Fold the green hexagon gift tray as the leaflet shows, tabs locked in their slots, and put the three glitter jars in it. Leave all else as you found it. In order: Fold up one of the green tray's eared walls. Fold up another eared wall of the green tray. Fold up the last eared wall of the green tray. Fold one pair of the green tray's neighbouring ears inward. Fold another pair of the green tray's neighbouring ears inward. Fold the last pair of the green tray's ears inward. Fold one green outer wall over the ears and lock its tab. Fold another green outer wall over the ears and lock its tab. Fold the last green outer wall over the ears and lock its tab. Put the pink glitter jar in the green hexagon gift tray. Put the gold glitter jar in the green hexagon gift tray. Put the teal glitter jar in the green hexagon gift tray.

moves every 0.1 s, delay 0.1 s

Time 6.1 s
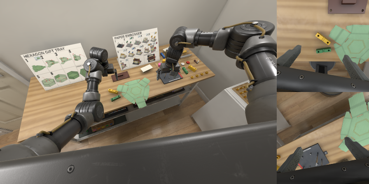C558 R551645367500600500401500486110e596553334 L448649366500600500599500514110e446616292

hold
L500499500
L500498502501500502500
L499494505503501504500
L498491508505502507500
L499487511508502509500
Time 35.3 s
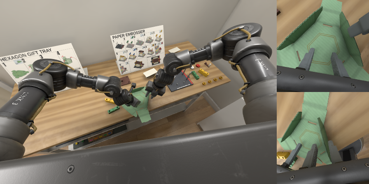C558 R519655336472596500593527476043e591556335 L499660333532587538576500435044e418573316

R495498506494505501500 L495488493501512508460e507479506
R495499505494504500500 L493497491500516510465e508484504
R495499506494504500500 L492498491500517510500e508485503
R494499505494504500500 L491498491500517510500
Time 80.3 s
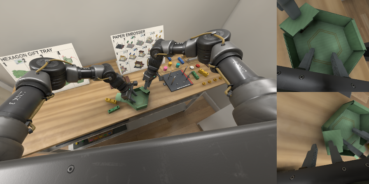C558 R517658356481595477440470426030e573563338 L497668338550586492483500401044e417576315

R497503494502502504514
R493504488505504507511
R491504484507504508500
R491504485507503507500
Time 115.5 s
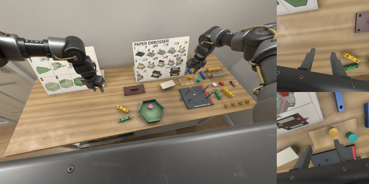C558 R604654385499600500599501513058e607557329 L440639336500600501598500482040e392543309

hold
hold
hold
hold
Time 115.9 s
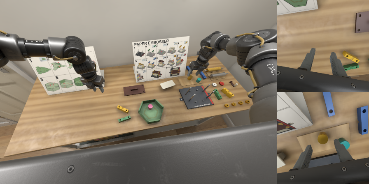C558 R608657386500600501599500514058e606559329 L440639336500600501598500482040e392543309

R501515502
R501528503e487527505
R500529502e488526503
R500519502
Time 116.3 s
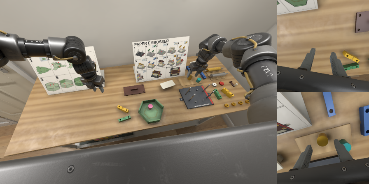C558 R608663386500600501599500514058e602565330 L440638336500600501598500482040e392542309

R500508500
R500503499500500500500
R500500499
R500500500500500500495
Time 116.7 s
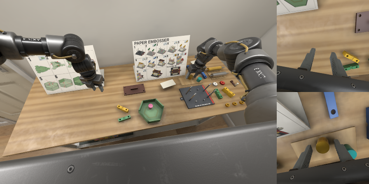C558 R608666387500600501599500514058e601567331 L440637336500600501598500482040e392541309

R500500500
R500500500500500500495
hold
R500499499500500500495
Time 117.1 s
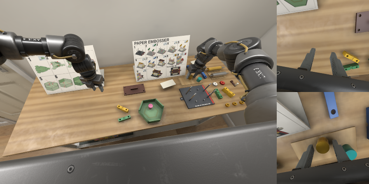C558 R608666387500600501599500514049e601566330 L440637336500600500598500482040e392541309

hold
R500500500500500500495
hold
R500500500500500500495
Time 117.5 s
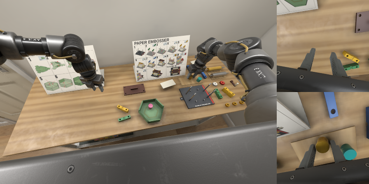C558 R608666387500600501599500514039e601566331 L440637336500600501598500482040e392541309

hold
R500499500500500500495
hold
R500500500500500500495
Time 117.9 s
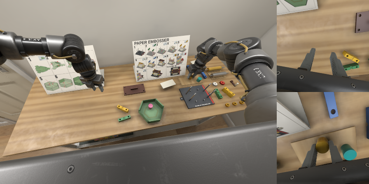C558 R608666387500600501599500514030e601566331 L440637336500600501598500482040e392541309

hold
R500499499
R500495499
R500488500
R500476500e510486499
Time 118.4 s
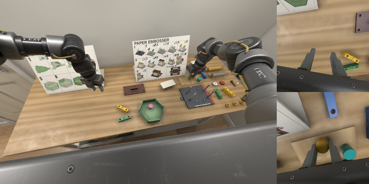C558 R608665386500600500599500514030e602564330 L440637336500600500598500482040e392541309

R496465500
R483461496
R466464492
R453472488
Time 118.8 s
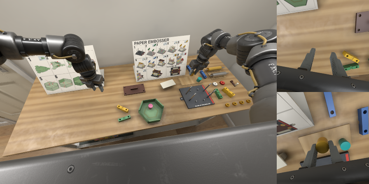C558 R604651386500600501599500514030e608554329 L440637336500600500598500482040e392541309

R447480485
R444487482e496487503
R445490480e493488505
R447492476e491492505
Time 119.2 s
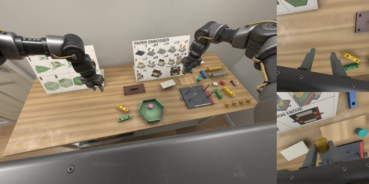C558 R582643379500600501599500514030e607548329 L440637336500600500598500482040e392541309

R448492474e489496505 Le500498500
R449495470e488498506
R450496469
R452497467
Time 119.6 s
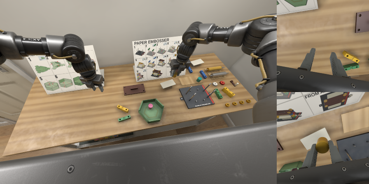C558 R561641368500600501599500514030e602547332 L440637336500600501598500482040e392541309

R453499463
R455500460
R459500459e476498508
R461501456e474498508
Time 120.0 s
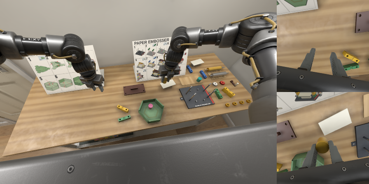C558 R542640353500600501599500514030e594548335 L440637336500600500598500482040e392541309

R463503454e471500508
R466505451e467497508
R470506450e464496507
R474510447
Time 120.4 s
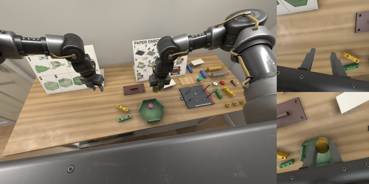C558 R528642333500600501599500514030e580547338 L440637336500600500598500482040e392541309

R478514448
R483522453
R488529459
R494522475
